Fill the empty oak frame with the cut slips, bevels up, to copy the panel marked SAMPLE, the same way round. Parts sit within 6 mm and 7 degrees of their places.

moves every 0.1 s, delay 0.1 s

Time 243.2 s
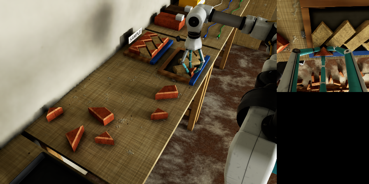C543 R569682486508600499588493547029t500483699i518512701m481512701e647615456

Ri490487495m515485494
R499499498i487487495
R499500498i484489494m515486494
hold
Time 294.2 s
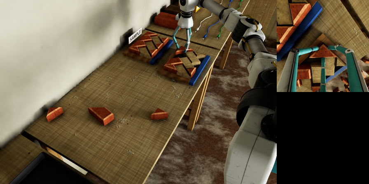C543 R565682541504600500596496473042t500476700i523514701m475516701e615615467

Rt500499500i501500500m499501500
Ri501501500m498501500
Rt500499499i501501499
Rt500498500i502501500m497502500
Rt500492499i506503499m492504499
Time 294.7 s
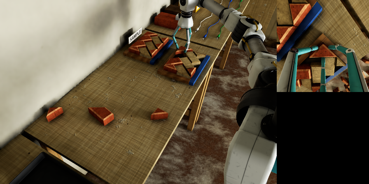C543 R565682541504600500596496473047t500472700i526516701m474517701e615615467

Rt500487500i509505499m486507499
Rt500484499i512507498m479510498
Ri510505499m490505499
Rt500494500i506503499m498501500
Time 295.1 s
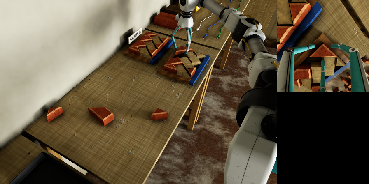C543 R566682540504600500596496473081t500456699i538522700m456526699e615615467

R500496498m504498500
R500487497m504498500
R497477493501502500500
R485474480501505500500
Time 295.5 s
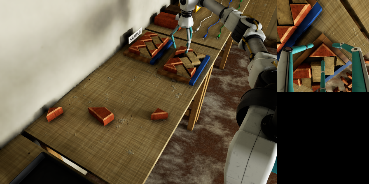C543 R565679540504600500596496473080t500454700i540523699m460524699e615614467

R473478465501510500500
R463487453500513500500
R459494448500514501500
R457497446500515501500
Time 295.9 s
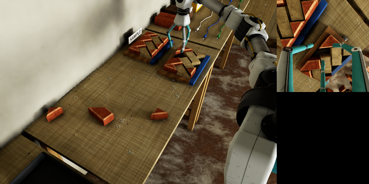C543 R555674527504600501592497461080t500454700i540523699m460523699e618614466

R457498446500515501500e495502501
R457498446500515501500
R457499447499515501500
R457499446499515501500
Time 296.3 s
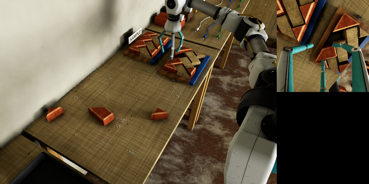C543 R540673509503600501584498445080t500454700i540523699m460523699e616614466

R457499447499515500500
R457499446500514500500
R457498447500514500500
R458498446500515501500
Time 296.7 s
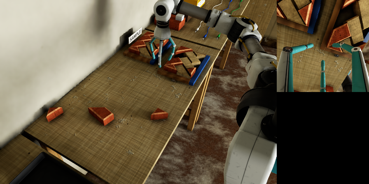C543 R525674492503600501573498432080t500454700i540523699m460523699e608616467

R458498447500515501500e469501501
R458498447500515501500
R457498447500515501500
R457499446500515501500
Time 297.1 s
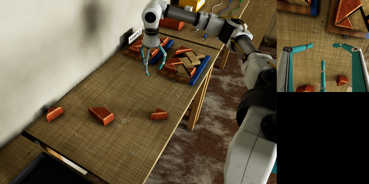C543 R510673474502600501560499420080t500454700i540523699m460523699e597616467

R458499447500515500500
R458499447500515500500
R458498447500515500500
R457499447500514501500
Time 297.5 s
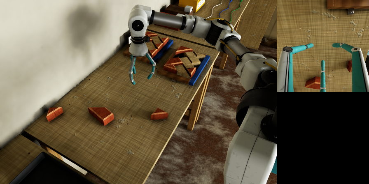C543 R496673456502600501544500410080t500454700i540523699m460523699e581617465

R457499447500514501500
R457499447500514501500
R458498447500515501500e453498483
R458498447500515501500
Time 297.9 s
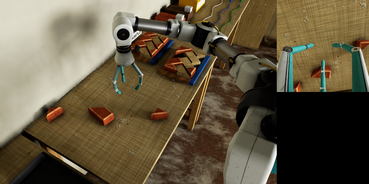C543 R481673438502600500529500404080t500454700i540523699m460523699e565617460

R458498447500515501500
R459499448500514501500
R461499450500514501500
R465499456500512501500
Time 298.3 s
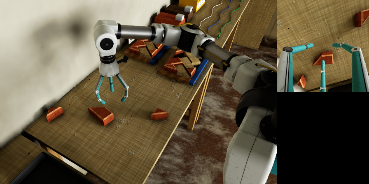C543 R467673421501600500512500401080t500454700i540523699m460523699e548616452

R471500463500510501500
R480503474500507501500
R488505483
R494504491500502501500
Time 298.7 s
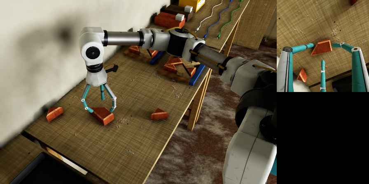C543 R459674411501600500502500400080t500454700i540523699m460523699e539616445

hold
hold
R501499499500500500500
hold
hold
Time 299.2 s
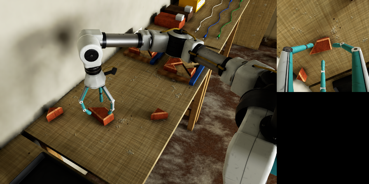C543 R458675410500600500501500400080t500454700i540523699m460523699e539617445

hold
R500499499
R500499500
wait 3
Rt500490500i506504500m511493500
Rm513492500
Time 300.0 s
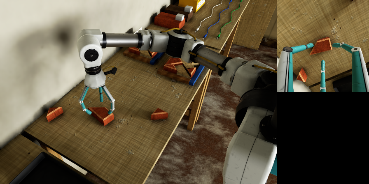C543 R458675410500600500501500400080t500453700i540523699m460523699e539617445

hold
Ri502501500
hold
hold
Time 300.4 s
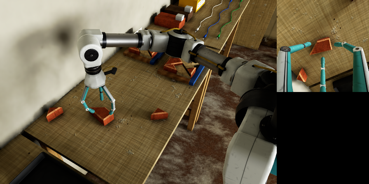C543 R458675410500600500501500400081t500444700i546527700m473516699e539617445

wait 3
R501506497
R501513497
R501519497
R500519498
R500516498
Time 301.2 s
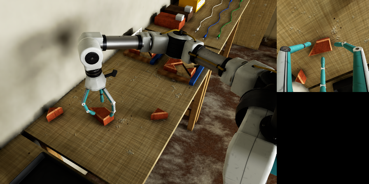C543 R458680410500600500501500400081t500444700i546527700m473516699e539619445

R500512499
R500507499
R500504499
hold
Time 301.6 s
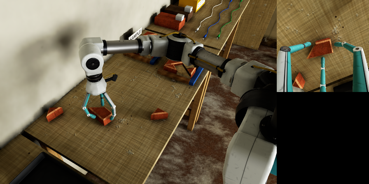C543 R458684410500600500501500400081t500444700i546527700m473516699e539621445

hold
hold
Rt500514500i489493500m510494500
Rt500516500m511494500
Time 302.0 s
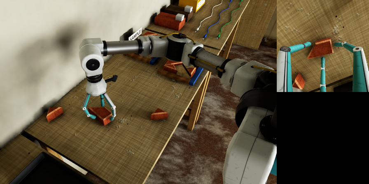C543 R458684410500600500501500400081t500444700i546527700m473516699e539621445

Rm510494500
Rt500507500i495497500m506496500
Rt500510499i492495499m510494499
Rt500514498i488493499m513492498
Rt500517497i485491498m514491497
Rt500519497i483489497m516489495
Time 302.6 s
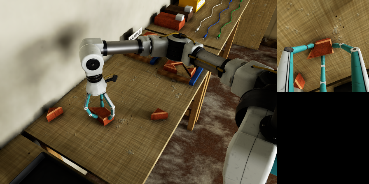C543 R458684410500600500501500400061t500457700i538522700m481512701e539621445

Rt500521497i482488497m517488494
Ri483488497m516487494
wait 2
R501487498
R502474499
R507457505500498500500
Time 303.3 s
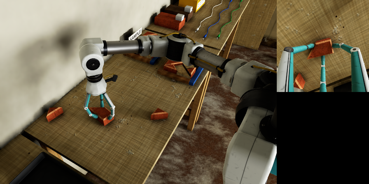C543 R458683410500600500501500400060t500458700i538523700m481512701e539620445

R514450513500496501500
R526456527500493501500
R537471538500490500500
R544485547501488500500
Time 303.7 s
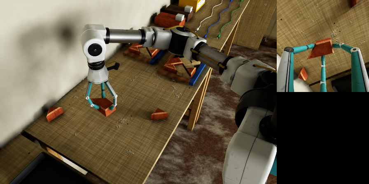C543 R462670414499600500505500400060t500458700i538523700m481512701e543614448

R547493549501487499500
R547496549500486499500
R547498548500486499500
R546498549500486500500
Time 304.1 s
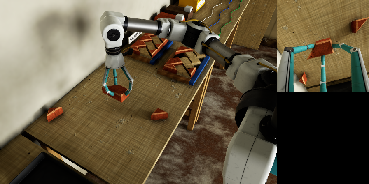C543 R479667433500600500522500402060t500458700i538523700m481512701e564614460

R547498549501487500500
R547497549501487500500
R547498548501487499500
R546498549500487499500
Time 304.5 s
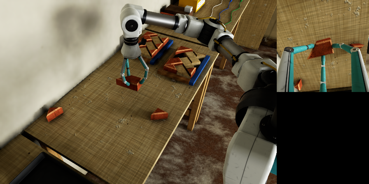C543 R495667450499600500537500407060t500458700i538523700m481512701e583615466

R546498549500487499500
R547497549500487499500
R547497548501487500500
R547497548501486500500
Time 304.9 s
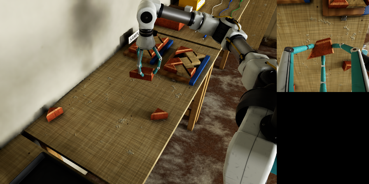C543 R511667467500600500551500414060t500458700i538523700m481512701e599615468

R547498549501486500500e543497498
R547498549501487499500e538496497
R547497549501487500500e536496496
R546497549501487500500
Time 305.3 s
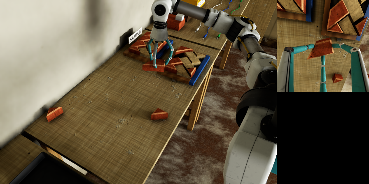C543 R527667485500600500564500423060t500458700i538523700m481512701e613614467

R546497549501486500500
R547497549501487500500
R547497548500487500500
R546497547500487500500
